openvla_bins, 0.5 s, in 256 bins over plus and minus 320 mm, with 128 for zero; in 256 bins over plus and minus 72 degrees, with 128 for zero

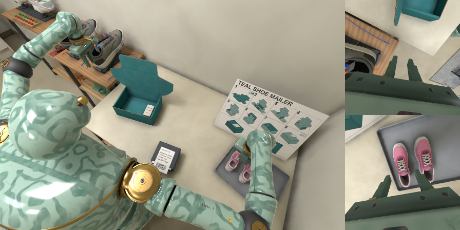R 325 202 750, 0 51 86, 72 60 -36, 64. L -445 -283 839, -2 53 85, -31 81 -50, 28. Base. Camera 840, 1 -52 -85

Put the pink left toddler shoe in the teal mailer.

130 140 149 128 128 129 149 128 128 128 128 128 128 66 128 128 128
